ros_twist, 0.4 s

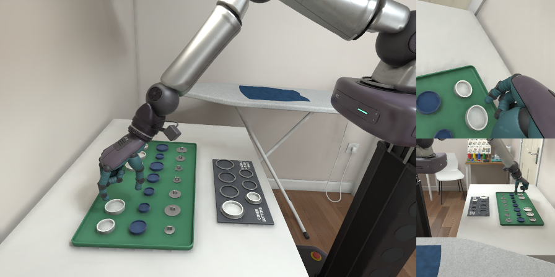R 674 132 60, -1 0 -100, 79 61 0, 40, tips 15 9 124, 15 85 126, 6 44 74, -10 40 66, -22 39 60. Camera 492 576 433, -2 -90 -44, -100 -2 8

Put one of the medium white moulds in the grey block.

twist: {linear: {x: 0.017, y: 0.003, z: -0.016}, angular: {x: 0.00, y: 0.00, z: 0.00}}
gripper: {position: 0.039}
thumb: {thumb_x: 0.000, thumb_y: 0.000, thumb_z: 0.000}
index: {index_x: 0.000, index_y: 0.000, index_z: 0.000}
middle: {middle_x: 0.000, middle_y: 0.000, middle_z: 0.000}
ring: {ring_x: 0.000, ring_y: 0.000, ring_z: 0.000}
little: {little_x: 0.000, little_y: 0.000, little_z: 0.000}
